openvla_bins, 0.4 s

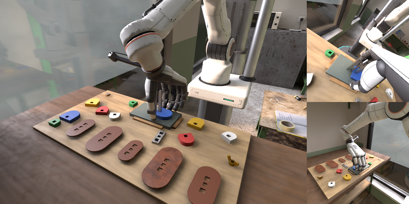R 25 28 656, -1 88 47, 54 -39 75, 66, tips 22 23 177, 30 110 178, 6 110 178, -18 111 173, -40 114 155. Base. Camera 380, 1 -88 -47

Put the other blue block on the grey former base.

126 97 112 128 126 127 126 128 128 128 128 128 128 128 128 128 128 128 128 128 128 128 128 128 128
